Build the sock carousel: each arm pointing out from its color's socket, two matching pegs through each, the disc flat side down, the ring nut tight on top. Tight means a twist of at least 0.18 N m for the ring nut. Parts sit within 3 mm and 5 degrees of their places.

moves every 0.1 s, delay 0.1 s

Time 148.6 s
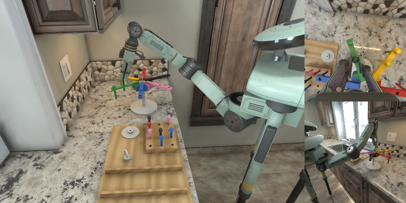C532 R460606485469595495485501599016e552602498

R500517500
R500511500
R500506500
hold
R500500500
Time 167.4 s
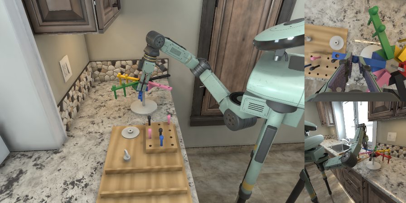C532 R485612470470595495485501599016e569604510

R500500500500500500514
hold
hold
hold
hold
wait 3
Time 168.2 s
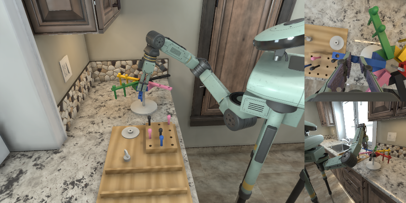C532 R485612470469595495485501599030e569604510

R501496499
R503489497
R510488488
R518493476
R521506467e504497500
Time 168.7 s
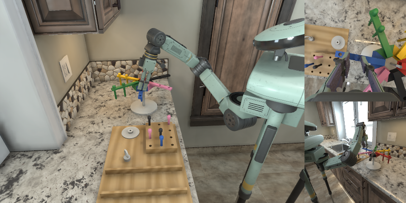C532 R487608466469595495485501599030e569602509

R519520464e502502502
R515531466e498509503
R510538469e495513503
R505542475e495515504
R502541482e495516504
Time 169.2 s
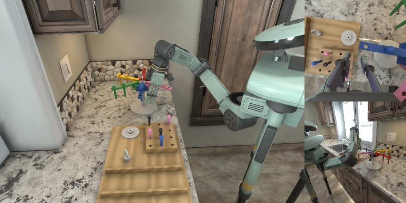C532 R495623448469595496485500599031e568606510

R501538488e496517505
R501529495e499514505
R501520499
R500513501
R500506500
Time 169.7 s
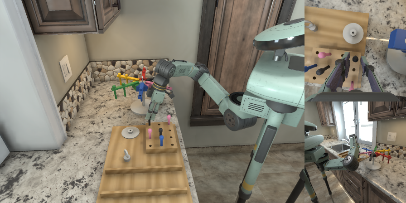C532 R495639444469595495485500599030e567613513

R500502500
hold
hold
R500500500500500500482
hold
hold
